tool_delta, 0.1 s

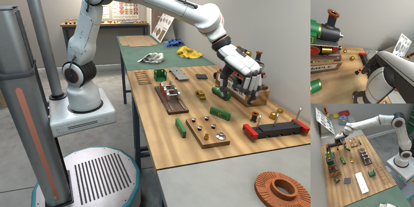R 308 328 651, 2 100 -2, 84 -3 -54, 44, tips 22 21 177, 21 111 178, 9 62 105, -14 57 94, -30 55 85. Base. Camera 1260, 0 48 88, 100 -1 0

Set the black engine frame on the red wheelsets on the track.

R499503498500500502499t500501500i500498500m500500500r500500500l500500500
